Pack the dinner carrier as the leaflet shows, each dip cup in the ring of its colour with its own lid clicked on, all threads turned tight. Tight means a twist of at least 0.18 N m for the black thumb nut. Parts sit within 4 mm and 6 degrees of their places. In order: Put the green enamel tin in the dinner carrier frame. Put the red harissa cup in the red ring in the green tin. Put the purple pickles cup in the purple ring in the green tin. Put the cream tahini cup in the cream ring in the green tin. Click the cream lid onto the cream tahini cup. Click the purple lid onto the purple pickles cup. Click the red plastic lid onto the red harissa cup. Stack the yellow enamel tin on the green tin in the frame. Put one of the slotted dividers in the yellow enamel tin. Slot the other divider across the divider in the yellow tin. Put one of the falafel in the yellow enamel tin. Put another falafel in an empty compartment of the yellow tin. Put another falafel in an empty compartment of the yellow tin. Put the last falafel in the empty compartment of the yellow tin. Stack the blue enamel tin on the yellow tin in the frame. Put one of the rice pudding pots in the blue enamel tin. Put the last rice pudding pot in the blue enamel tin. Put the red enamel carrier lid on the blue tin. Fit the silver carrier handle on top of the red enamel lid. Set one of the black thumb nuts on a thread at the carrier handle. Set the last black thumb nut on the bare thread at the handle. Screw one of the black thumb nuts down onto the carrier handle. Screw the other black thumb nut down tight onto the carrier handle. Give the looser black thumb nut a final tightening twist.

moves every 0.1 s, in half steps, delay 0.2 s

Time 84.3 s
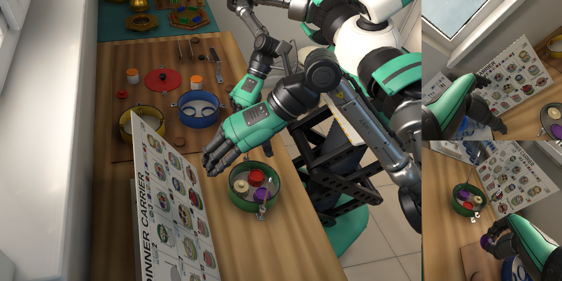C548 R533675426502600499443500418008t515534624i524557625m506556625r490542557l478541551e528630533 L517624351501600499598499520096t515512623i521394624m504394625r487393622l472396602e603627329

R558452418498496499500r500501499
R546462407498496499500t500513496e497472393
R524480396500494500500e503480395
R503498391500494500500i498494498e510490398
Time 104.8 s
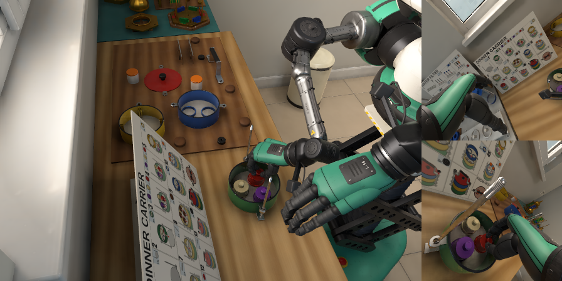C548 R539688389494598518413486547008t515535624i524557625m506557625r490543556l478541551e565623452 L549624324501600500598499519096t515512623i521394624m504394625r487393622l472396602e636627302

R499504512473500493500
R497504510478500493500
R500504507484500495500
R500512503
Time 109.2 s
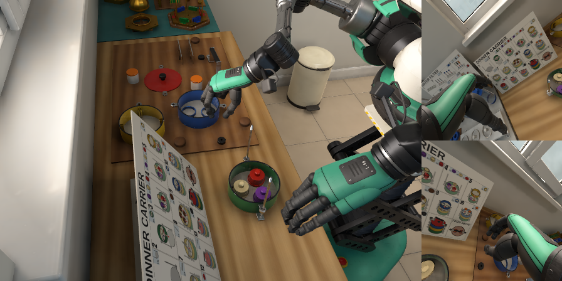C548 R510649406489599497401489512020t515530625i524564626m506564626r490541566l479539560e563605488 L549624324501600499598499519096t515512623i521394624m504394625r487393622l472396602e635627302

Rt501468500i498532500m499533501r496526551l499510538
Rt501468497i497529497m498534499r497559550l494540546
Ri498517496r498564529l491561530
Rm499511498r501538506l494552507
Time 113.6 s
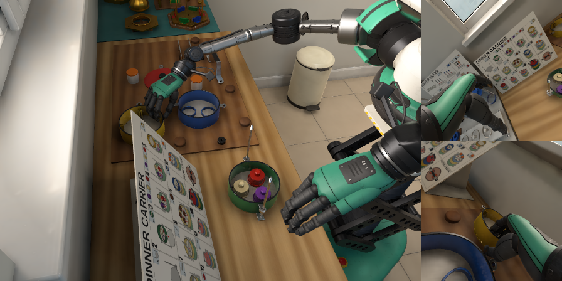C548 R465692448478594473435465432024t515528625i521566625m504566625r488567622l473569609e566645510 L549624324501600499598499519096t515512623i521394624m504394625r487393622l472396602e635627302

Rt500505500i500494500m500495500r500495500l500500499
Rt500505500i500495500m500495500r500495500l500501500
Rt500505500i500494500m500495500r500494500
Rt500505500i500494500m500495500r500494500
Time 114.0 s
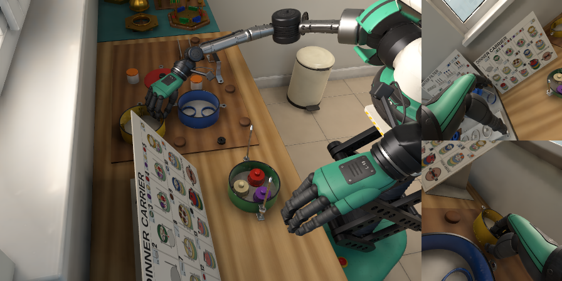C548 R465692448478594473435465432013t515534625i521562626m504561625r488562622l473564609e566645510 L549624324501600500598499519096t515512623i521394624m504394625r487393622l472396602e635627302

Rt500501500i500494500m500495500r500494500
Rt500502499i500497499m500497500r500495500
Rt500510496i500495497m500500499r500498499l500499500
Rt501519493i500492496m500499498r500498499
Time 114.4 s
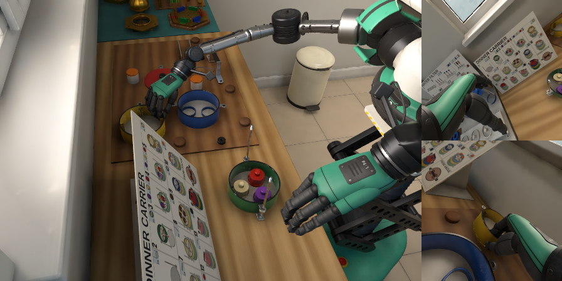C548 R465692448478594473435465432002t515538625i521555626m504554625r488554622l473566609e566645510 L549624324501600499598499519096t515512623i521394624m504394625r487393622l472396602e635627302

Rt502524491i499490496m500497498r500497498l500499500
Rt502521492l500498500
R500492500i499488496
R502470501t501519492i500487495
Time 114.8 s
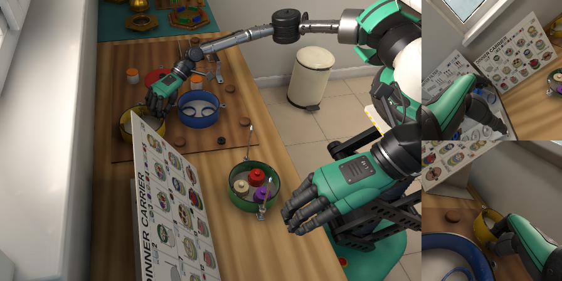C548 R465693448478594473435465432000t516540624i521555625m504553624r487554622l472565609e566645510 L549624324501600499598499519096t515512623i521394624m504394625r487393622l472396602e635627302

R505444496l500498500
R526420485e507452535
R551414468
R573418455499502502500
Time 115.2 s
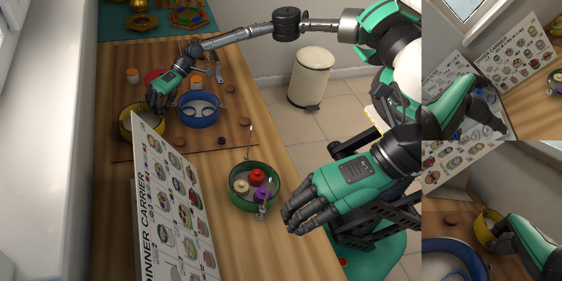C548 R465690448478594473435466432000t516540624i522555626m504552624r487553622l472564609e566643512 L549624324501600499598499519096t515512623i521394624m504394625r487393622l472396602e635627302

R582426449
R586430447498502499500
R585430446498502499500
R585432446e516458519
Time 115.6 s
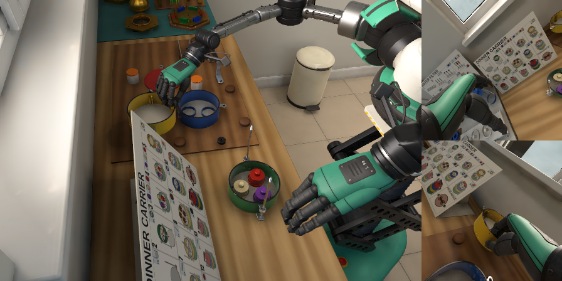C548 R475674441477594473435465433000t516540624i522555626m504552624r487553622l472563610e570632521 L549624324501600500598499519096t515512623i521394624m504394625r487393622l472396602e635627302

R586434444e510460510
R587438442500502500500
R591446440t500520492i498488495l500498499
R592450439
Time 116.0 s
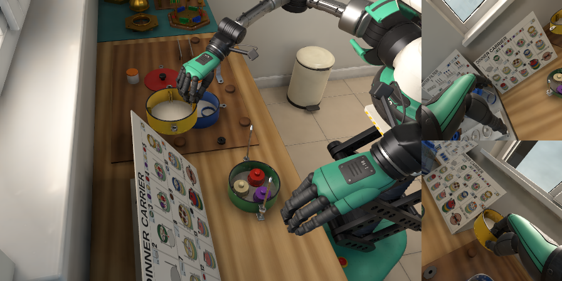C548 R494659429477594473434465433000t516540624i522555626m504552624r487553622l472563610e574623526 L549624324501600500598499519096t515512623i521394624m504394625r487393622l472396602e636626302

R595456438497502500500
R598466438
R598470438e487476473
R599478436500502500500r501497499l500501500e484472468
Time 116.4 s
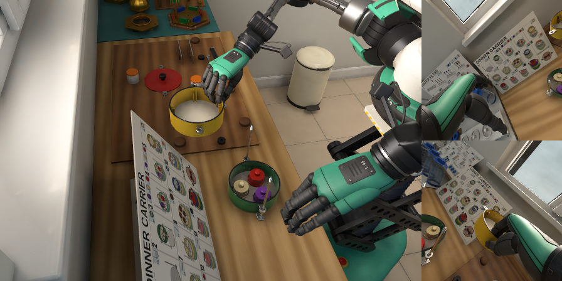C548 R513649417477594474433465434000t516540624i521555626m504552624r487553621l473561609e574619525 L549624324501600500598499519096t515512623i521394624m504394625r487393622l472396602e635627302

R600482435e479472455
R600486435500502500500e475478449
R596486437e476474445
R582490446e480474446
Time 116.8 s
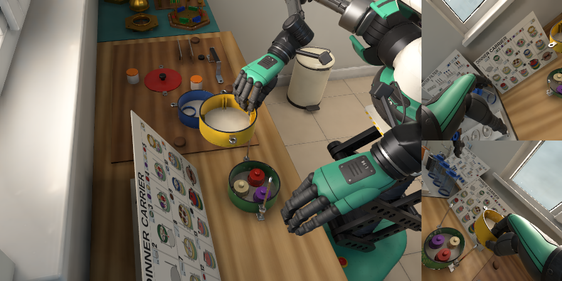C548 R533645405477594474432465435000t516540624i521555626m504552624r488553622l473562609e571614519 L549624324501600499598499519096t515512623i521394624m504394625r487393622l472396602e635627302

R562492459
R535492479
Rt499519492
hold
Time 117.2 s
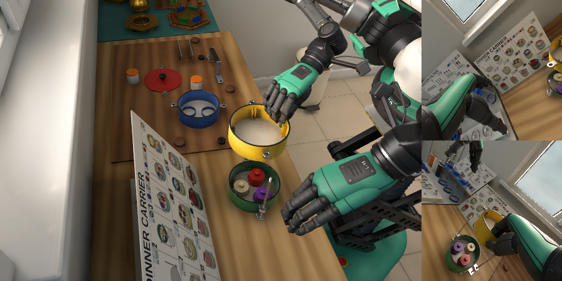C548 R548643395477594475432466436000t516540624i521555626m504552624r488553622l473563609e567609509 L549624324501600499598499519096t515512623i521394624m504394625r487393622l472396602e636626302

hold
R500500500499502502500
hold
hold
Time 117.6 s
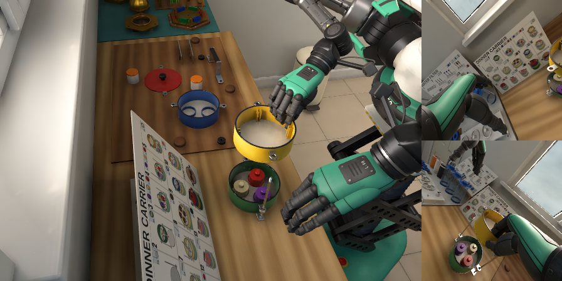C548 R551643393477594474432466435000t516540624i521555626m504552624r488553622l473563609e566609507 L549624324501600499598499519096t515512623i521394624m504394625r487393622l472396602e636626302

hold
R498508499500492503500
R499522494500486503500
R498536496500488503500
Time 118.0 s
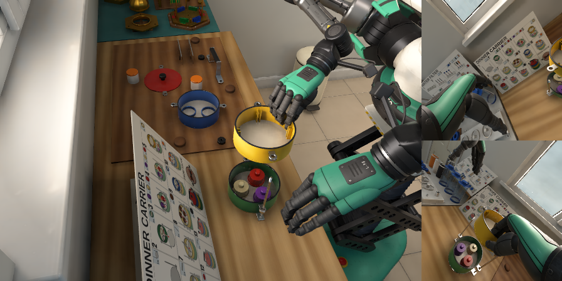C548 R551643393476594475431465436000t516540624i521555626m504552624r488553622l473563609e566609507 L549624324501600500598499519096t515512623i521394624m504394625r487393622l472396602e636626302

R500542497
R500544500
R503538500
R503524500
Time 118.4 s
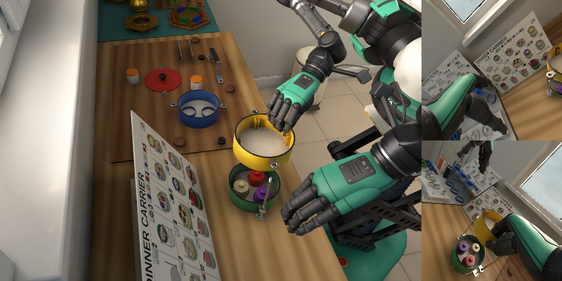C548 R550649392477594473436465431000t516540624i521555626m504552624r488553622l473563609e565613508 L549624324501600499598499519096t515512623i521394624m504394625r487393622l472396602e636626302

R502508501500498500500
hold
hold
hold
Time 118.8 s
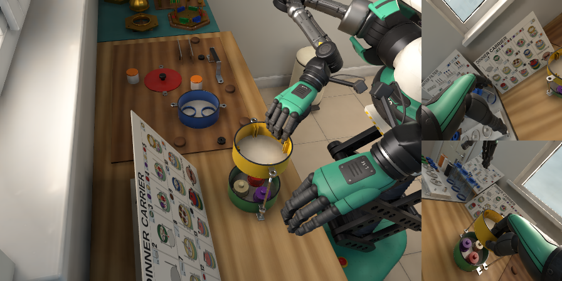C548 R551655392477594473436465431000t516540624i521555626m504552624r488553622l473563609e565616508 L549624324501600500598499519096t515512623i521394624m504394625r487393622l472396602e636626302

hold
hold
R500500500
R498506499
R498510499
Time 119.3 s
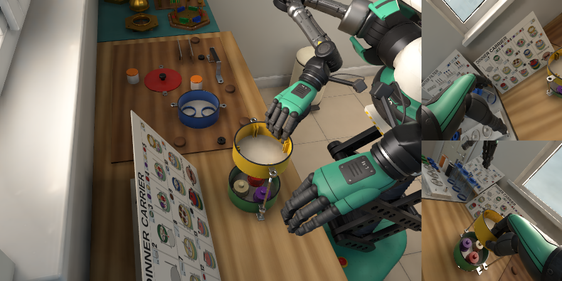C548 R551655392478594473437465431000t516540624i521555626m504552624r488553622l473563609e565616508 L549624324501600500598499519096t515512623i521394624m504394625r487393622l472396602e636626302

R498510499498500499500e500500500
R500508500
R499508502
R502510501499500502500
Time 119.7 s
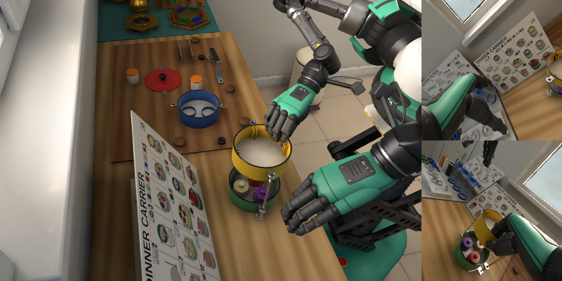C548 R550657392478594473436465431000t516540624i521555626m504552624r488553622l473563609e565617508 L549624324501600499598499519096t515512623i521394624m504394625r487393622l472396602e636626302

R502510501
R502510501
R500506500t498518493m500497498
hold
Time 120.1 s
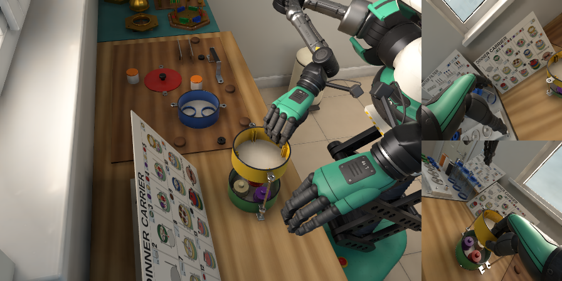C548 R550659392478594473436465431000t516540624i521555626m504552624r488553622l473563609e564618508 L549624324501600500598499519096t515512623i521394624m504394625r487393622l472396602e636627302

hold
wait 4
R500516500
R500536500
R502554501
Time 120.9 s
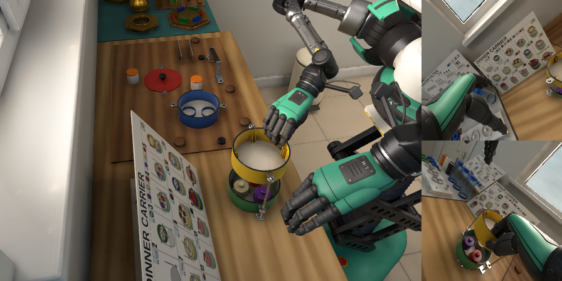C548 R550660392478594473436465431000t515540624i521555626m504552624r488553622l473563609e564618508 L549624324501600499598499519096t515512623i521394624m504394625r487393622l472396602e635627302

R502560501499502502500e495532496
R502562501e496532495
R500558500e496532495
R500542500
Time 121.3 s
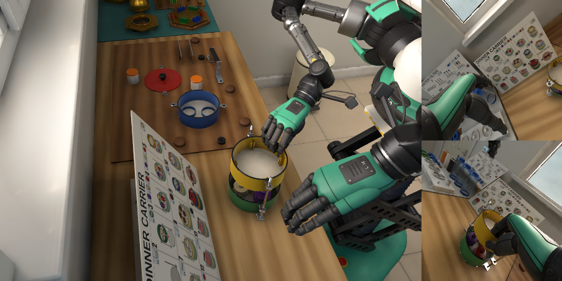C548 R550669392478594473436465431000t515540624i521555626m504552624r488553622l473563609e564624508 L549624324501600499598499519096t515512623i521394624m504394625r487393622l472396602e635627302

R500530500
R500518500
R502514501
hold
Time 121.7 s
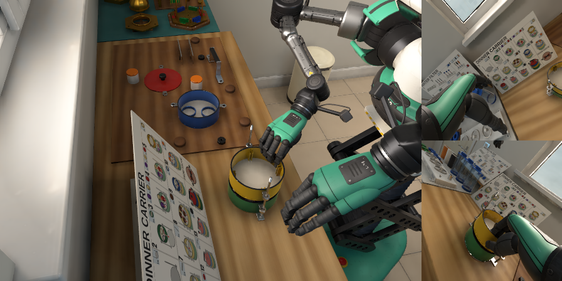C548 R550679392478594473436465432000t515540624i521555626m504552624r488553622l473563609e563629507 L549624324501600499598499519096t515512623i521394624m504394625r487393622l472396602e635627302

hold
hold
hold
hold
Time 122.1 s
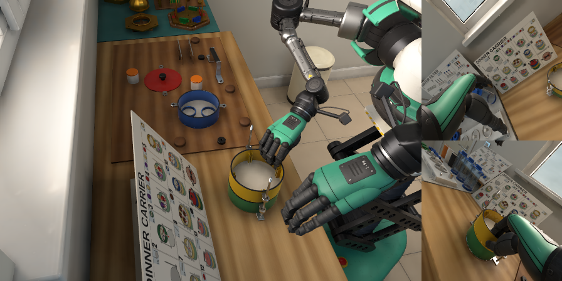C548 R550681392478594473436465432000t515540624i521555626m504552624r488553622l473563609e563630507 L549624324501600500598499519096t515512623i521394624m504394625r487393622l472396602e635627302

R500500500
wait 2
Rt499509497i500494498m500499499r500498499
Rt501500500i500499500m500499500r500499500
Rt500499500i500501500m500501500r500501500l500501500
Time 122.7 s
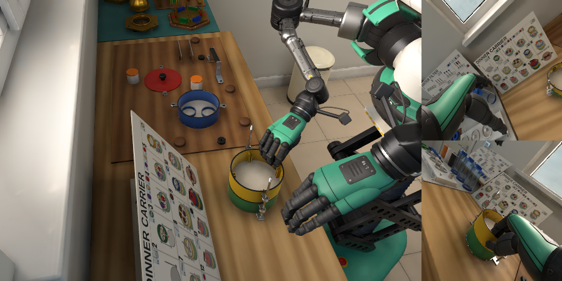C548 R550681392478594473436465432000t515540624i521555626m504552624r488553622l473563609e563630506 L549624324501600499598499519096t515512623i521394624m504394625r487393622l472396602e635627302

Rt500499500i500502500m500502500r500502500l500502500
Rt499498500m500503500r500503500l500503500
R500498500t499498500i500503500m500503500r500503500l500504500
R500476500t499491499i500509499m500509500r500508499l500508500
R499452504i500507500m500509501r500508499
R494430518501502498500t500494500i500505500r500508500l500503500e509454524
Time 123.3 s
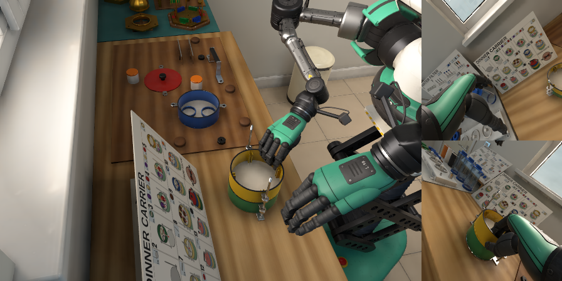C548 R550681392478594473436465432005t516537625i521558626m504555624r488556622l473566609e563630506 L549624324501600499598499519096t515512623i521394624m504394625r487393622l472396602e635627302

R489426539501504498500l500499500e520450540
R480446567502506497500l500496500e534464565
R474478590504508495500l500496500e547486584
R468500603504510495500e557500592
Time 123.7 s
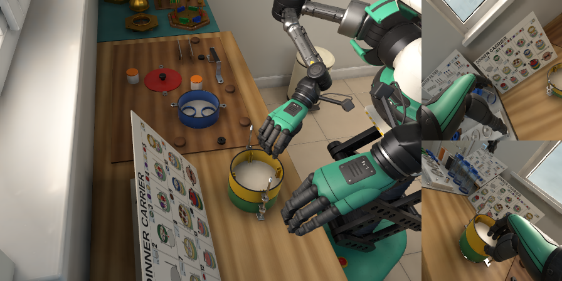C548 R549669395478594473435465433020t515529624i521564626m504564625r488565621l473571609e565623511 L549624324501600500598499519096t515512623i521394624m504394625r487393622l472396602e635627302

R467504605504510495500e565504590
R470506605504510495500e570508584
R468502603504510495500
R471506603505510494500
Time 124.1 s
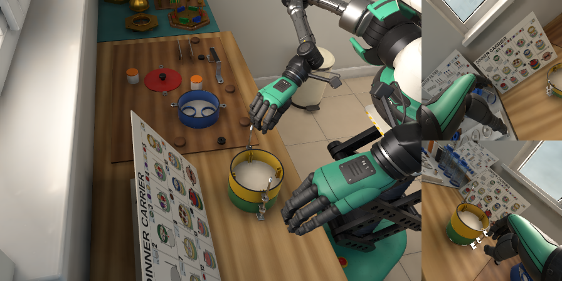C548 R543667415479595476430468436020t515529625i521565626m504564625r488565622l473567609e576622528 L549624324501600500598499519096t515512623i521394624m504394625r487393622l472396602e635627302

R468504603505508494500
R468504603504508495500
R467504605505510496500
R466504604506512495500
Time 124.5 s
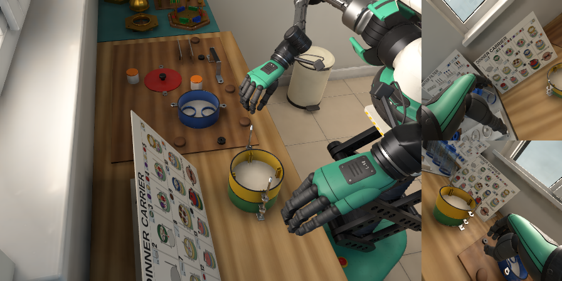C548 R537668436481596480425472440020t515529625i521565626m504564625r488565622l473567609e591625542 L549624324501600500598499519096t515512623i521394624m504394625r487393622l472396602e635627302

R464506603505514494500
R461506600504516491500
R455508598506520489500
R450508595507524488500
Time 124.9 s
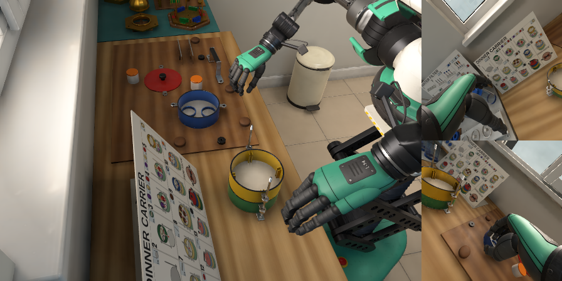C548 R530669456483597484420477445020t515529625i521565626m504564625r488565622l473567609e605628550 L549624324501600500598499519096t515512623i521394624m504394625r487393622l472396602e635627302

R449510589508526486500
R457508575508522489500
R467506555506516492500
R483504530504510495500
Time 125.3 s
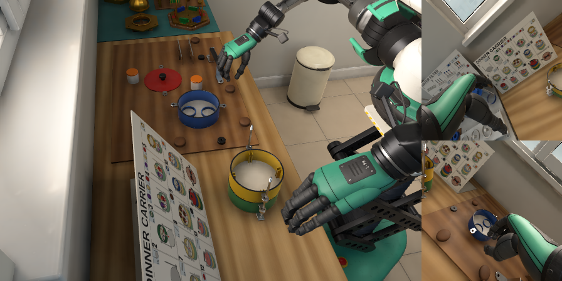C548 R520671476489599490410486458020t515529625i521565626m504564625r488565622l473567609e609628551 L549624324501600500598499519096t515512623i521394624m504394625r487393622l472396602e635627302

hold
hold
hold
Rt500499500i500502500m500501500
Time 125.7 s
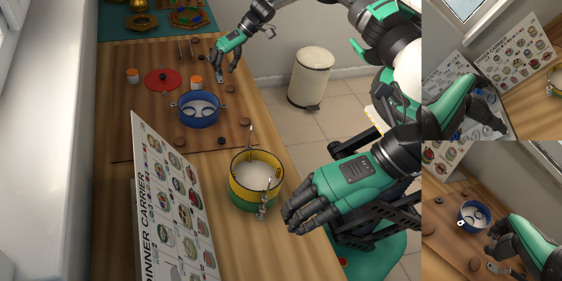C548 R516672483493599493407491465020t515529625i521565626m504564625r488565622l473567609e608628551 L549624324501600499598499519096t515512623i521394624m504394625r487393622l472396602e635627302

Rt499490502i501512503m500507502r500495497l500498500
Rt499476502i501525502m501521503r501482485l503487495
Rt500465499i502535498m502529502r502476466l507473478
Rt501468497i502526497m502530500r502481452l507473460
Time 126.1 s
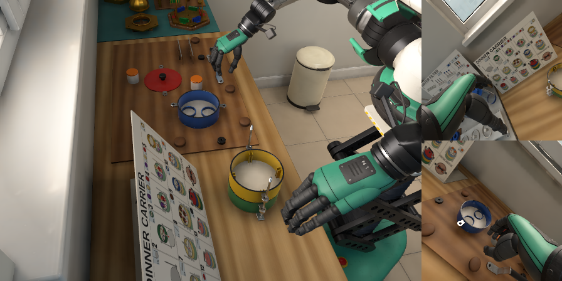C548 R516672483492599493407491465031t515524626i521572628m504568626r488562620l473566609e608628551 L549624324501600499598499519096t515512623i521394624m504394625r487393622l472396602e635627302

Ri501516497m502524497r501493462l503486459
Ri501507498r501499483l500499476
Rr500500497l499503491
Rr500500498l500501497
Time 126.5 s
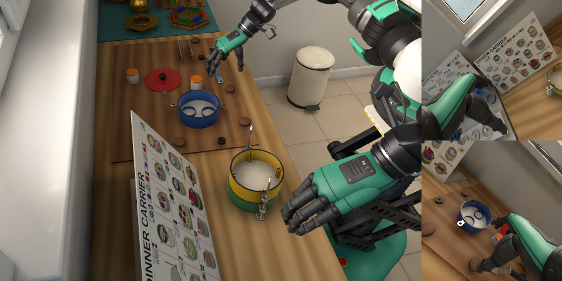C548 R516672483492599493407490465096t515489623i523604625m506603626r490540570l479537566e608628551 L549624324501600499598499519096t515512623i521394624m504394625r487393622l472396602e635627302

Rr500501496l500500497
Rr500501497
hold
hold
